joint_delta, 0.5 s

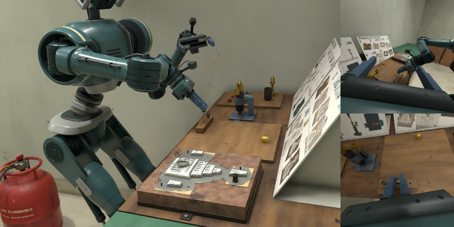R joints 84 14 -98 122 -143 91 99, 413 30 93, 66 13 -74, 20 -98 0, 12. L joints -2 31 39 137 -69 76 -37, 338 230 278, 49 -87 -7, -87 -48 -12, 110. Torso joints 318. Base. Camera 757 -1074 448, -38 87 -31, 93 37 -7

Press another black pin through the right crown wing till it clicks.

R545747499636520420419488 L501501500500500500501500
